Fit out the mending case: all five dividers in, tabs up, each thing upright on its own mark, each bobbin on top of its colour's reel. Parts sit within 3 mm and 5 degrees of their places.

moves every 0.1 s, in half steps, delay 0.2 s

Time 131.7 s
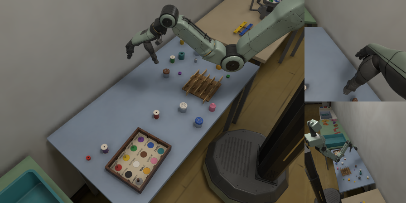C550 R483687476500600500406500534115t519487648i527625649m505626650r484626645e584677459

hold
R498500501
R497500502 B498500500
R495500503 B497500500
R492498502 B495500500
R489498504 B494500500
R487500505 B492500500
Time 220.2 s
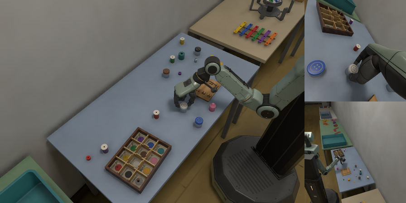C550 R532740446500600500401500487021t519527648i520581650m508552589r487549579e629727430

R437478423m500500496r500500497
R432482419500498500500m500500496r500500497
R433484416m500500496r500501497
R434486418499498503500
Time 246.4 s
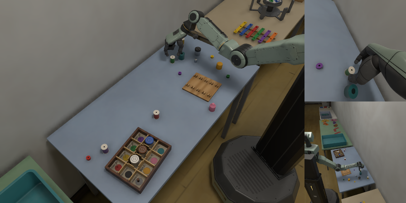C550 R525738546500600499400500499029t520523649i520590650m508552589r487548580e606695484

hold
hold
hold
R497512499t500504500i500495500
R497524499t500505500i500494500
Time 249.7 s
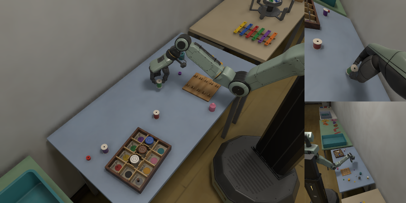C550 R500734478500600500400500491013t519533649i521575650m508554576r486551567e599711448

R463486404500496500500
R464488406500496500500
R466488405498496501500
R465488403498496501500
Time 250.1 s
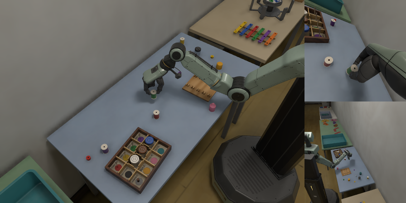C550 R492732456500600500401500488013t519533649i521575650m508554576r486551567e594710439

R465488403501496502500
R465488403501496502500
R465490403
R463488404498496501500
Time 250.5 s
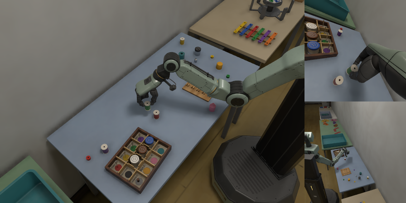C550 R484729435500600500401500485013t519533649i521575650m508554576r486551567e589708431

R466488405
R466488405500496500500
R466488405
R467490411499496503500
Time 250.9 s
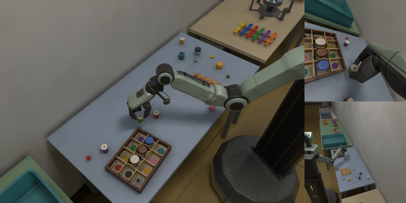C550 R476727414500600500402500483013t519533649i521575650m508554576r486551567e583703421

R470496421
R480504443
R487508464500498500500
R494506485
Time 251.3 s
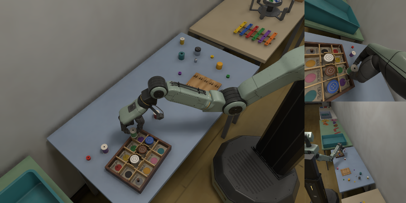C550 R469726395500600500402500480013t519533649i521575650m508554576r486551567e578698413

R498500497498500501500
hold
hold
hold
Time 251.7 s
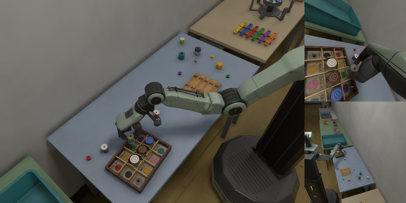C550 R468727392500600500402500480013t519533649i521575650m508554576r486551567e578697412

R502506499
R503510501
R501510502
R500508500
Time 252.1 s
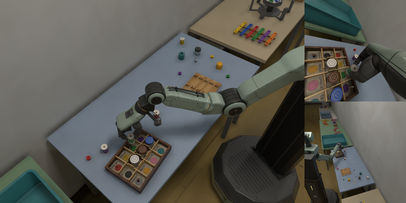C550 R469727392500600499402500480013t519533649i521575650m508554576r486551567e578698413

R500506500
R500506500
hold
hold
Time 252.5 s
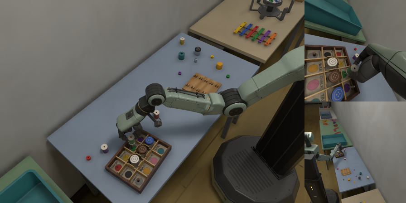C550 R469729392500600499402500480013t519533649i521575650m508554576r486551567e578698413

hold
R502514499
R502530499
R500540500
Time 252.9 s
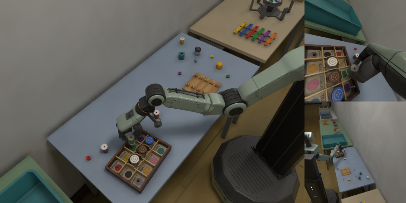C550 R468730392500600499402500480013t519533649i521575650m508554576r486551567e579699413

R498540501
R500540500t503512497
R500534500
R502524499
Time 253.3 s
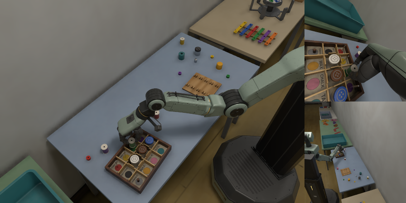C550 R469738392500600499402500480013t519533649i521575650m508554576r486551567e581700413

R500512500
R500506500
R500504500t500512498
hold
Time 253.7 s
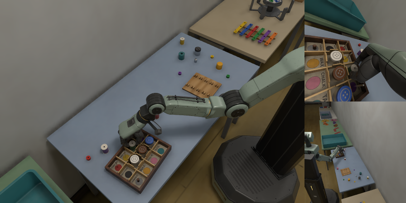C550 R468743392500600499402500480013t521533649i521576650m508554576r486551567e581701413

hold
hold
Rt500509498i501491498
Rt500503499i500497499
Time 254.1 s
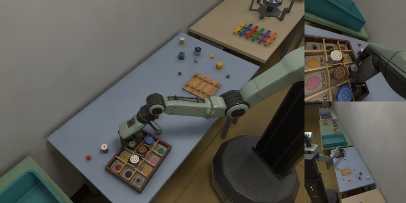C550 R469743392500600499402500480013t520533649i521576650m508554576r486551567e581701413

Rt500499500i500501500
hold
Rt500499500i500501500
R500498500t500499500
R500490500t500497500i499503500
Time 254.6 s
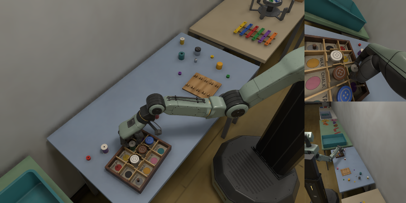C550 R469743392500600499402500480016t520531649i521578650m508554576r486551567e581701413

R500478500t500494500i499507500m500498503r500499503
R502464503t500496500i499506500m500499504r501498507
R506454510t500499500m500499509r501497508
R521454534t500502500m500499509r501498508
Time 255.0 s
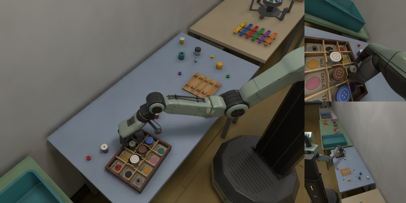C550 R469739392500600499402500480023t520527649i520583650m508553578r486550570e581701413

R537458559
R548478579i500499499m500499504r500500503
R554496589m499500503r500500502
R558508592i500499500
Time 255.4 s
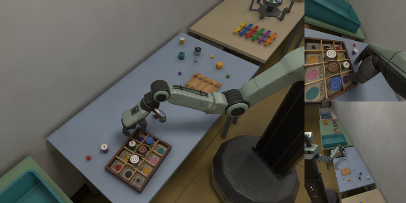C550 R477731406499600499402499480020t520528649i520584650m508551588r487548579e585705418

R558510592m500501502
R557510594m500501501
R557510594
R557510594
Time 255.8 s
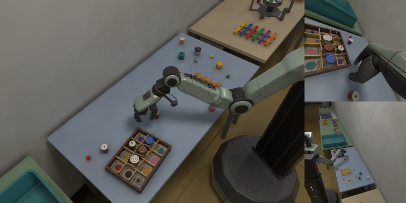C550 R488732424499600499402499480021t520528649i520584650m508552590r487548580e594712427

R558510592
R558510592
R556508593
R556508593
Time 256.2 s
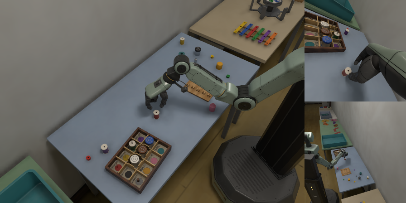C550 R501734444499600499402499480021t520528649i520584650m508552590r487548580e603717435

R556508593
R557510590
R557508590
R557508590
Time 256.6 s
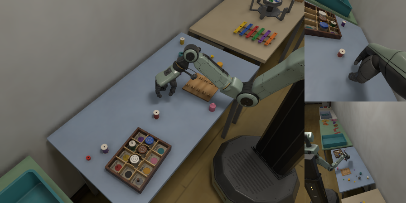C550 R514736467499600499402499480021t520528649i520584650m508552590r487548580e610719442

R556508593
R558510592
R557508590502502499500
R555508591
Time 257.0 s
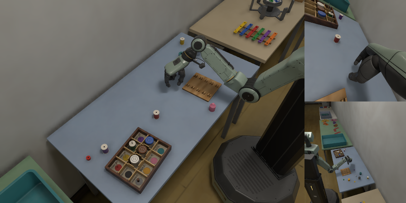C550 R525738485499600499402499480021t520528649i520584650m508552590r487548580e615719450

R555508591
R557508590
R557506590
R557508590
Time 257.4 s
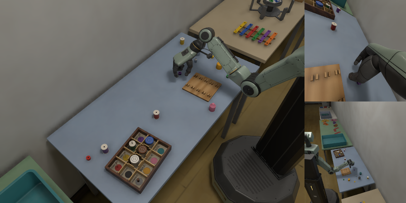C550 R538740505499600500402499480021t520528649i520584650m508552590r487548580e619718458

R555508591
R555508591
R555506591502500499500
R554508585
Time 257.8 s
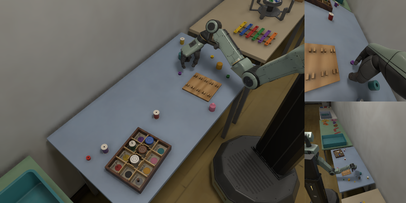C550 R550741525499600499402499480021t520528649i520584650m508552590r487548580e623714469

R549506576
R536504558
R524502539
R511502519
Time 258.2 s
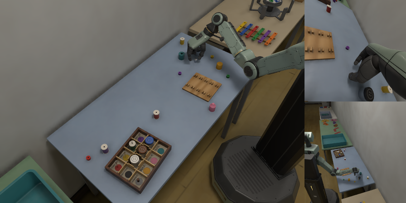C550 R560743542499600500402499480021t520528649i520584650m508552590r487548580e625708478

hold
hold
hold
hold
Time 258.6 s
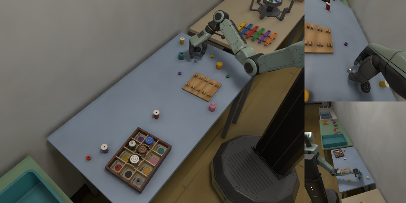C550 R562743544500600500402500480021t520528649i520584650m508552590r487548580e626707480

R499510498t499503500i500497500
R499520498
R499522498t500506499i501494499m500500499r500500499
R499518498t500502500i500497500m500501500r500501500
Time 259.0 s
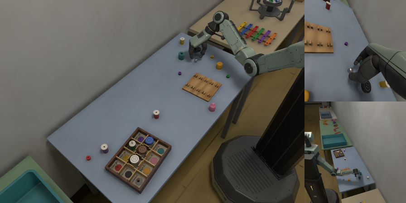C550 R562746544500600500402500480017t519531649i520582650m508552590r487548580e626708479

R500514500t500502499
R500510500t500505499i500495499m500500499r500500499
Rt500501500i500498500m500499500r500500501
Rt500503499i501495499m500500499r500500499
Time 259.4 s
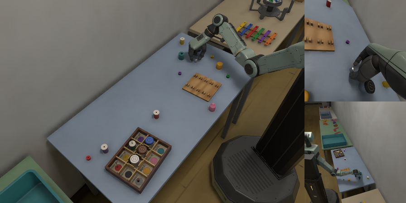C550 R561749544500600500402500480013t520534648i520578650m508553589r487549579e626708479

R500500500t500499500i500501500m500500501r500500501
hold
Rt500498501
Rt500501501i500498501
Rt500504500i500497500
Rt500505500i500496500
Rt500505500i501494500
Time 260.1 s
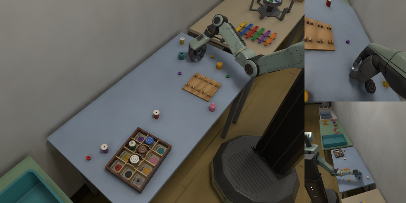C550 R561749544500600500402500480010t520535649i521576650m508552590r487549580e626708479

Rt500504500
Rt500501499i500498499
Rt500506498i500496498m500500498r500500498
Rt501510497i501492497m500499496r500500496
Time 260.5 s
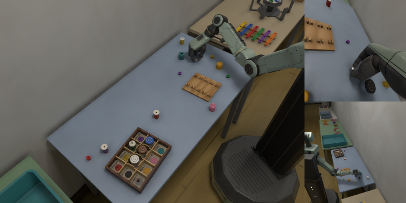C550 R561749544500600500402500480005t520539649i521573651m508552590r487549580e626708479

hold
Rt501510497i501491497m500500496r500500496
Rm500500496r500500497
Rm500500496r500500497
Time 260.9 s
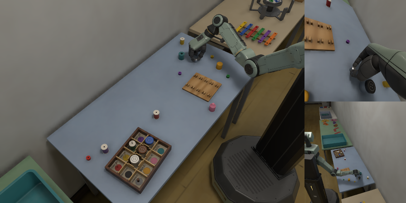C550 R561749544500600500402500480003t520540648i521572650m508552586r487549576e626708479

Rt501509498m500500496r500500497
R497494490
R489486476m500500496r500501497
R479480454
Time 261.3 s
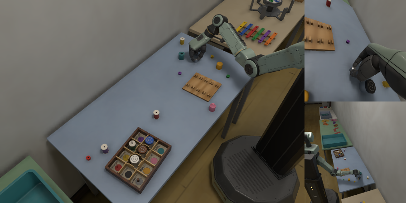C550 R561749544500600500402500480003t520540648i521572650m508552581r487549572e626709478

R469482432m500500497r500501497
R462486416
R459490406m500501498r499501498
R458490404499498498500
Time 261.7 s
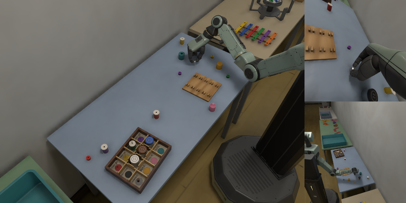C550 R555745530500600501402500480003t520540649i521572650m508552577r487550569e625714470

R458490404
R456492403
R456492403
R457490405
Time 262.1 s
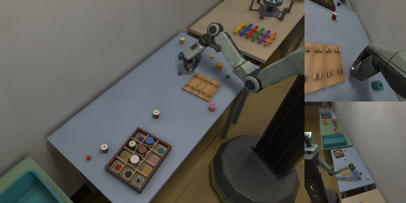C550 R547743511501600501402501480004t520540649i521572650m508553576r486551568e623719458

R458492404498498501500
R457492402
R457492405
R458492404
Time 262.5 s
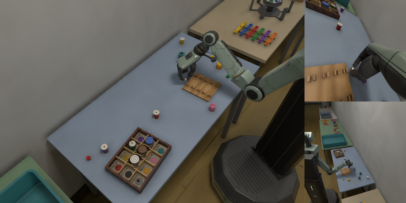C550 R538741489501600501402501479004t520540649i521572650m508553576r486551568e622722448

R458490404
R457490405
R457492405
R458492404499498503500
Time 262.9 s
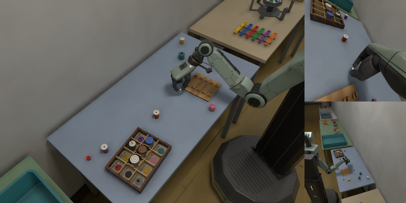C550 R527739466501600501402501479004t520540649i521572650m508553576r486551568e620723440

R458492404
R458490404
R458490404
R457492405500498500500
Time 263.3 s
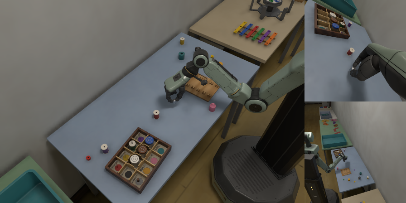C550 R519737447500600501402500478004t520540649i521572650m508553576r486551568e616723433

R457492405
R457490402
R457490402
R457488405
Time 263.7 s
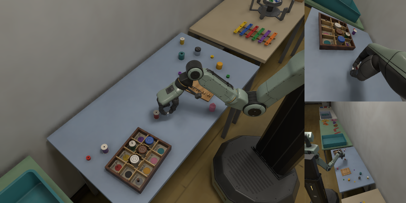C550 R509735426501600501403501477004t520540649i521572650m508553576r486551568e610721426

R458490404
R458492404498498501500
R457492405
R457490405
